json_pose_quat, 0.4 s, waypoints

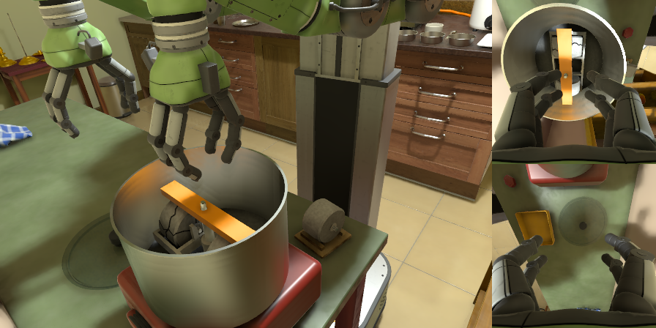R 547 -156 312, 0 0 -100, 99 -13 0, 94, tips 18 -55 146, 18 55 147, -18 55 147, -18 -54 146. L 543 86 297, 2 -1 -100, -99 14 -2, 38, tips 18 27 147, 18 -27 147, -18 -27 147, -18 27 147. Base. Camera 801 393 535, -63 -56 -54, -61 78 -10
{"right": {"position": [0.547, -0.156, 0.312], "rotation": [0.001, 0.753, 0.658, 0.001], "gripper": 0.094, "thumb": [0.018, -0.055, 0.146], "index": [0.018, 0.055, 0.147], "middle": [-0.018, 0.055, 0.147], "ring": [-0.018, -0.054, 0.146]}, "left": {"position": [0.543, 0.086, 0.297], "rotation": [0.002, -0.656, 0.755, -0.011], "gripper": 0.038, "thumb": [0.018, 0.027, 0.147], "index": [0.018, -0.027, 0.147], "middle": [-0.018, -0.027, 0.147], "ring": [-0.018, 0.027, 0.147]}, "base": [0.000, 0.000, 0.000]}

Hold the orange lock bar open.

{"right": {"rotation": [0.001, 0.753, 0.658, 0.000], "index": [0.018, 0.055, 0.146], "ring": [-0.018, -0.055, 0.146]}, "left": {"position": [0.565, 0.094, 0.269], "rotation": [-0.003, -0.658, 0.753, -0.002]}}
